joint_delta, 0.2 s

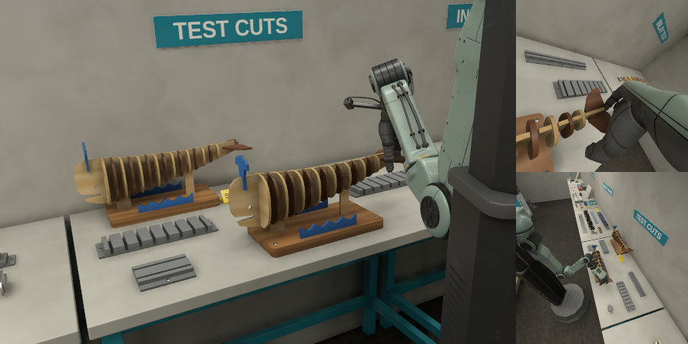R joints -11 6 126 -26 -99 25, 555 12 960, 2 -7 -100, 89 -45 5, 57, tips 19 5 149, 19 109 150, 8 52 89, -13 49 79. Torso joints 669. Base. Camera -574 341 1307, 95 2 -31, 1 -100 -5

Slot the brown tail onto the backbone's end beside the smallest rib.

R501503503500496497500t500500500i500500500m500500500r500500499 B500500500
